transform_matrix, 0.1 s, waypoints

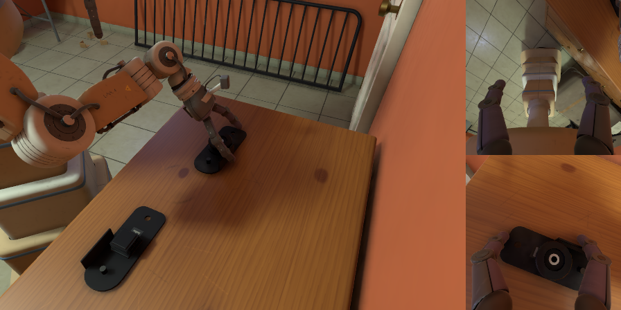R 513 -295 22, 52 -39 -75, -49 -87 12, 117, tips 0 -67 146, 0 66 147. L 282 -37 240, 0 0 -100, 0 -100 0, 126, tips 0 75 146, 0 -74 147. Camera 308 -800 509, 27 66 -70, 93 -36 1
right matrix: 0.699 -0.485 0.525 0.513 -0.305 -0.867 -0.394 -0.295 0.646 0.116 -0.754 0.022; gripper: 0.117; thumb: 0.000 -0.067 0.146; index: 0.000 0.066 0.147
left matrix: 1.000 0.001 -0.003 0.282 0.001 -1.000 0.002 -0.037 -0.003 -0.002 -1.000 0.240; gripper: 0.126; thumb: 0.000 0.075 0.146; index: 0.000 -0.074 0.147

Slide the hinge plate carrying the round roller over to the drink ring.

right matrix: 0.741 -0.484 0.467 0.478 -0.318 -0.864 -0.391 -0.293 0.592 0.141 -0.794 0.019; gripper: 0.114; thumb: 0.000 -0.065 0.147
left matrix: 1.000 0.000 -0.002 0.282 0.000 -1.000 0.001 -0.037 -0.002 -0.001 -1.000 0.240
